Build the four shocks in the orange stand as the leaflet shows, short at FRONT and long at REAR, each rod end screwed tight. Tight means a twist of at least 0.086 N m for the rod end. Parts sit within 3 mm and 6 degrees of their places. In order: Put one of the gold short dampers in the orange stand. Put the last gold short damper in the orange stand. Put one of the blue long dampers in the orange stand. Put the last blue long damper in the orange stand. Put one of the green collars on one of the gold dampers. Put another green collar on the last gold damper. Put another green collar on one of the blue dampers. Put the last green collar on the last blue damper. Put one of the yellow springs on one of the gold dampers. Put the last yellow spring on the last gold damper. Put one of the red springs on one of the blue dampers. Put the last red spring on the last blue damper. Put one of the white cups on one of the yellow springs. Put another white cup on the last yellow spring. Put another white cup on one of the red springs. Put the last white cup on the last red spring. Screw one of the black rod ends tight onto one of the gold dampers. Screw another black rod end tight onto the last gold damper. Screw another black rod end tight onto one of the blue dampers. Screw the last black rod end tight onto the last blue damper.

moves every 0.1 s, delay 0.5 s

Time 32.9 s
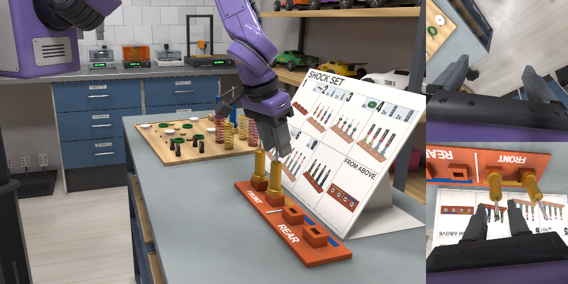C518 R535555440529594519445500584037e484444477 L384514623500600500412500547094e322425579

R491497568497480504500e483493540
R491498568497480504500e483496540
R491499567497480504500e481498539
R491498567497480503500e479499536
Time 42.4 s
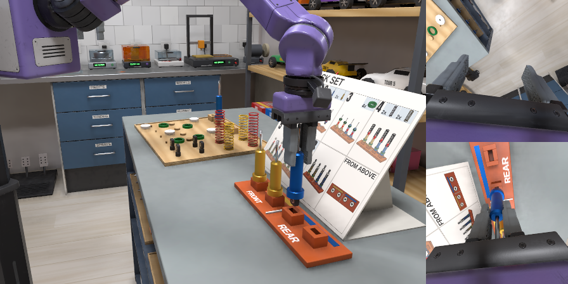C518 R541560420500600500405500469023e491458469 L384514623500600500412500547094e322425579

R498505501
R499506501
R499506500
R500507500
R500507500
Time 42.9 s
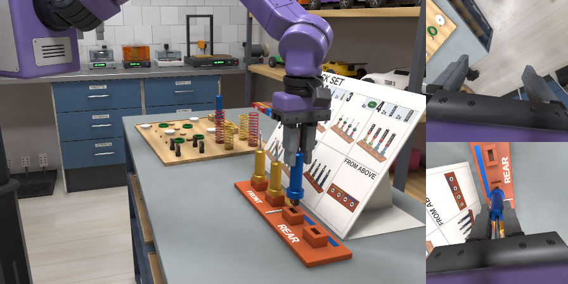C518 R540560420500600500405500469023e491458469 L384514623500600500412500547094e322425579

R499507500
R499506500
R499506500
R500506500
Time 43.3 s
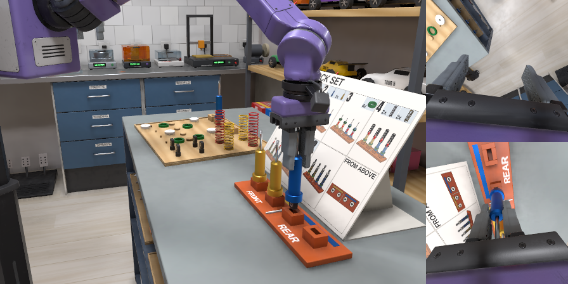C518 R540562420500600500405500469023e491459468 L384514623500600500412500547094e322425579

R500506500
R500507500
R500506500
hold
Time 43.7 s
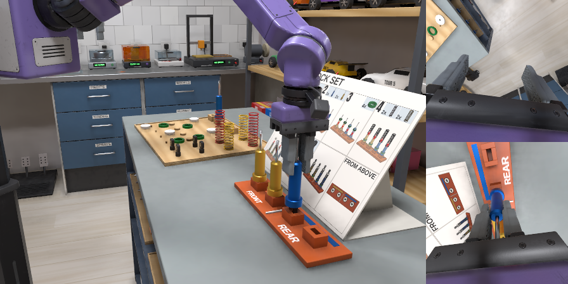C518 R540565420500600500405500469023e492460468 L384514623500600500412500547094e322425579

hold
R500501500500500500515
R500501500500500500514
hold
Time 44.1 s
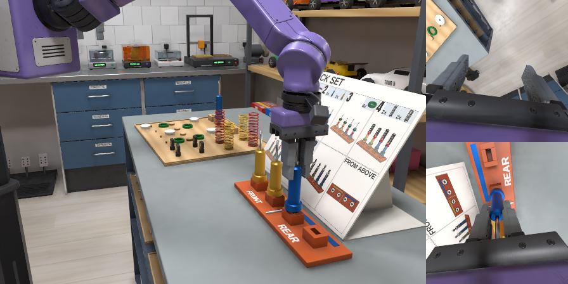C518 R540567420500600500405500469023e492462467 L384514623500600500412500547094e322425579

hold
hold
hold
R499489500e500495506
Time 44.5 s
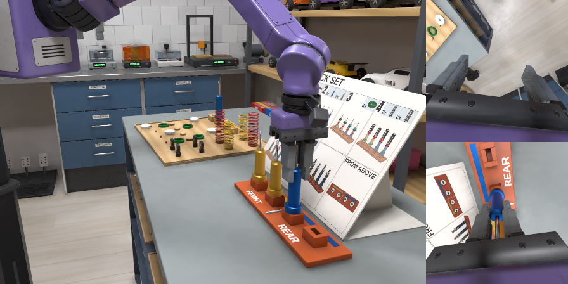C518 R540568420500600500405500469038e492462467 L384514623500600500412500547094e322425579

R499478500
R500459500
R500446501
R499436504
R497436510
